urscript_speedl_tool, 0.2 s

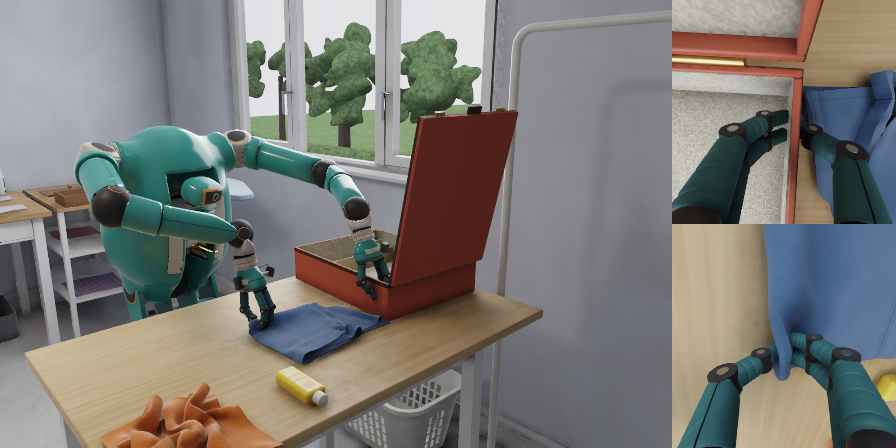R -202 593 1312, 19 97 -15, 78 -24 -58, 5, tips 0 -10 144, 12 12 146, -12 12 145. L 108 557 1421, 24 93 -28, -79 2 -61, 0, tips 0 16 144, 12 -1 144, -12 -1 144. Base. Camera 624, 0 25 97, 100 1 0

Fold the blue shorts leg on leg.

speedl(in_tool([0.011, 0.005, 0.001, 0.00, 0.00, 0.00]), a=5) # right
rq_move(255) # right
set_thumb([0.000, 0.000, 0.000]) # right
set_index([0.000, 0.000, 0.000]) # right
set_middle([0.000, 0.000, 0.000]) # right
speedl(in_tool([-0.001, 0.000, 0.003, 0.00, 0.00, 0.00]), a=5) # left
rq_move(255) # left
set_thumb([0.000, 0.000, 0.000]) # left
set_index([0.000, 0.000, 0.000]) # left
set_middle([0.000, 0.000, 0.000]) # left
set_base([0.000, 0.000, 0.00])
